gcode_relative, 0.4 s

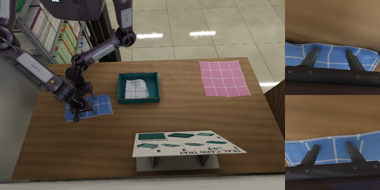R 446 17 16, -3 -1 -100, 28 -96 0, 70. L 352 -10 17, 17 5 -99, -28 96 0, 69. Base. Camera 742 401 871, -46 -7 -88, -11 99 -2

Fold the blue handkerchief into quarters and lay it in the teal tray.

T1 G91 G1 X0.0 Y0.1 Z-1.9
T2 G91 G1 X0.5 Y0.4 Z-5.5
